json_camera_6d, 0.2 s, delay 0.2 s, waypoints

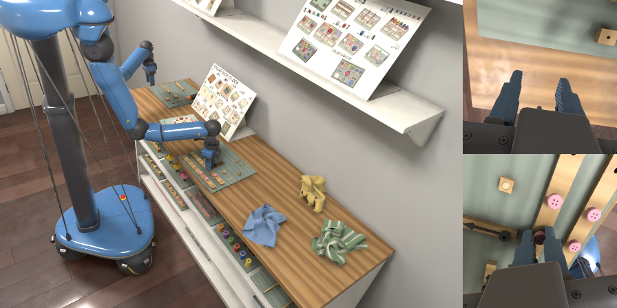R -104 62 1572, -10 79 61, -38 54 -75, 15. L -500 -447 2051, -5 75 66, 55 58 -61, 44. Base. Camera 1862, 10 -78 -61
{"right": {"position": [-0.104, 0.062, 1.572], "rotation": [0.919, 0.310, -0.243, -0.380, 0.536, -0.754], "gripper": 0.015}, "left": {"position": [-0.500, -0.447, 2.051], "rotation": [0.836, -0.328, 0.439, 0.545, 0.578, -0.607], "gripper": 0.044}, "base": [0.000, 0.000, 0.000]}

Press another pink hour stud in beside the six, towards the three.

{"right": {"position": [-0.124, 0.010, 1.584], "rotation": [0.921, 0.304, -0.245, -0.379, 0.546, -0.747], "gripper": 0.000}, "left": {"position": [-0.499, -0.447, 2.051], "rotation": [0.836, -0.328, 0.439, 0.545, 0.578, -0.607], "gripper": 0.044}, "base": [0.000, 0.000, 0.000]}
